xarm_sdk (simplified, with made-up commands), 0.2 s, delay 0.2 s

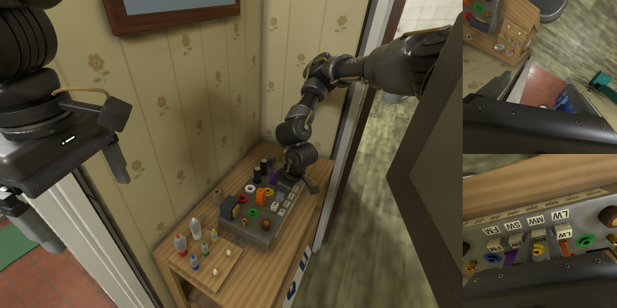R 329 -379 72, 24 -7 -97, 30 95 0, 26. L 560 61 452, 0 0 -100, 0 100 0, 110. Base. Camera 308 203 671, 26 -78 -58, -96 -28 -6
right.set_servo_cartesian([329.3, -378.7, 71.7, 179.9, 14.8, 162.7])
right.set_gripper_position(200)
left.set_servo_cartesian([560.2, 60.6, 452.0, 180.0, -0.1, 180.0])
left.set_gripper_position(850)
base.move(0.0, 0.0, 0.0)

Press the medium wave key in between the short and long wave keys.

right.set_servo_cartesian([328.8, -378.4, 73.4, 179.9, 14.5, 163.2])
right.set_gripper_position(277)
left.set_servo_cartesian([558.5, 61.8, 453.2, 180.0, 0.0, 180.0])
base.move(-0.1, 0.0, 0.0)
